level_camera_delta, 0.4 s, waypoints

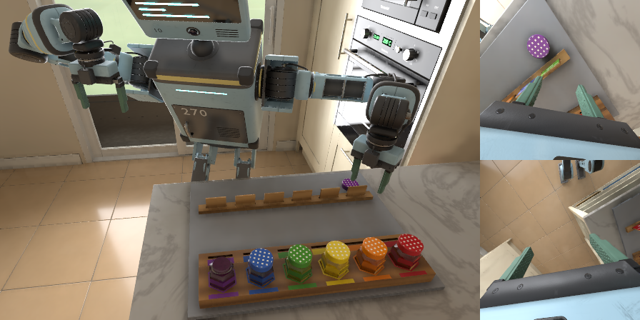R -379 353 762, 0 100 0, 98 0 -20, 110. L 351 512 621, 1 100 -1, 71 -2 -70, 67. Base. Camera 608, 0 58 82, 100 0 0

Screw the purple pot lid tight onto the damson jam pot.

R500500500 L492523578501460501500 B500500500
